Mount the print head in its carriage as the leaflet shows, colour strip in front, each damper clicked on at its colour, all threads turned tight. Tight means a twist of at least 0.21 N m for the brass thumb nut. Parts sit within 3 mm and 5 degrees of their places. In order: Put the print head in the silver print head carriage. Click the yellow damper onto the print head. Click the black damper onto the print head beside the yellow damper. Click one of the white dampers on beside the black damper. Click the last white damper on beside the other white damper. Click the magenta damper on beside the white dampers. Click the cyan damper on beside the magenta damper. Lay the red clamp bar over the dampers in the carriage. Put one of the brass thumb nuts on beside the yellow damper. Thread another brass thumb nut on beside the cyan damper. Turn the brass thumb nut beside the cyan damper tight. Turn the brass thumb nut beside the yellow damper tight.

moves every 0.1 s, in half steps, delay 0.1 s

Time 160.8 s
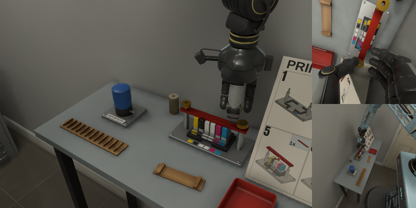C535 R544605391500600502547498588027t500474676i530525678m500524678r470524678e492434366

R484516527496536501500m500501500r500501500
R488526513498520501500
R476522483
R472508451
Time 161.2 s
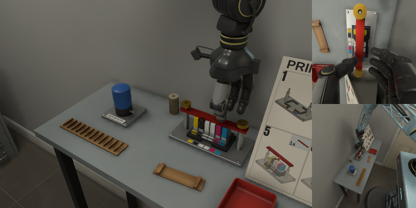C535 R540609391499600500559500581029t500473676i530525678m500525678r470525678e491437373

R509498434
R557498443
R576502479r500493498
R550502528r500489498
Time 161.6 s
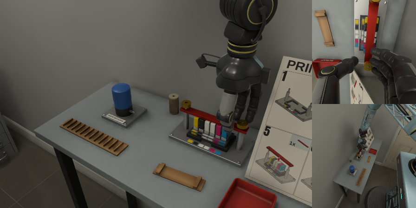C535 R550609384499600501558500582030t500473676i530525678m500527678r470526678e494439365

R492500560m500497499r500497499
R439498564
R432500521r500501500
R454500463
